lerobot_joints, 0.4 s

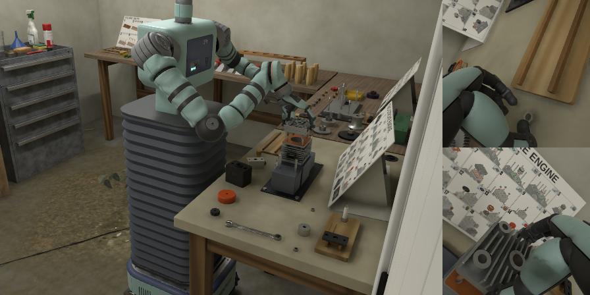R joints 47 12 -39 106 54 -126 101, 478 3 214, 5 8 -100, 100 -1 5, 76, tips 13 -2 104, 18 88 104, 3 85 105. L joints -18 61 -5 104 87 -46 -20, 320 419 19, 0 0 -100, -86 51 0, 13, tips 14 -21 91, 14 -57 92, 5 -37 62. Torso joints 322. Base. Camera 817 -1274 694, -41 82 -41, 89 46 3
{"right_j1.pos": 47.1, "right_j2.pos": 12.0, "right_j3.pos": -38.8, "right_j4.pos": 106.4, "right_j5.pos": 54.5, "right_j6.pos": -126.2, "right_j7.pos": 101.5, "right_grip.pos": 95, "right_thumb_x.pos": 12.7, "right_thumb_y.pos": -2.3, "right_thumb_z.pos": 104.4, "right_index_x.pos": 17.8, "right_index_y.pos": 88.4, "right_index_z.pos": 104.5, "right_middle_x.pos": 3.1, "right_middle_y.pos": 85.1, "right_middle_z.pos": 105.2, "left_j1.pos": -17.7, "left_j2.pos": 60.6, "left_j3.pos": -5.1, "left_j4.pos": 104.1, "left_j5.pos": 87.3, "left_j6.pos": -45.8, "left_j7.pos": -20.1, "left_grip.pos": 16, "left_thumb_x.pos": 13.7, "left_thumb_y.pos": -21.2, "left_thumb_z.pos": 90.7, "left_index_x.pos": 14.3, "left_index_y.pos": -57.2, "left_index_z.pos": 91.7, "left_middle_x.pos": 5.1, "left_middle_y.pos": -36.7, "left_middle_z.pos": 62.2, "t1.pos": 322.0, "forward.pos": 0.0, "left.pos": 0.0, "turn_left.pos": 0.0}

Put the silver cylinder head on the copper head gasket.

{"right_j1.pos": 46.6, "right_j2.pos": 13.0, "right_j3.pos": -40.4, "right_j4.pos": 106.1, "right_j5.pos": 53.1, "right_j6.pos": -123.7, "right_j7.pos": 101.3, "right_grip.pos": 76, "right_thumb_x.pos": 14.7, "right_thumb_y.pos": 33.1, "right_thumb_z.pos": 102.0, "right_index_x.pos": 16.9, "right_index_y.pos": 68.3, "right_index_z.pos": 108.8, "right_middle_x.pos": 3.4, "right_middle_y.pos": 73.8, "right_middle_z.pos": 104.9, "left_j1.pos": -17.8, "left_j2.pos": 60.6, "left_j3.pos": -5.1, "left_j4.pos": 104.1, "left_j5.pos": 87.4, "left_j6.pos": -45.8, "left_j7.pos": -20.1, "left_grip.pos": 16, "left_thumb_x.pos": 13.9, "left_thumb_y.pos": -21.3, "left_thumb_z.pos": 90.7, "left_index_x.pos": 14.3, "left_index_y.pos": -57.3, "left_index_z.pos": 91.7, "left_middle_x.pos": 4.8, "left_middle_y.pos": -36.7, "left_middle_z.pos": 61.5, "t1.pos": 321.6, "forward.pos": -0.1, "left.pos": 0.0, "turn_left.pos": 0.0}
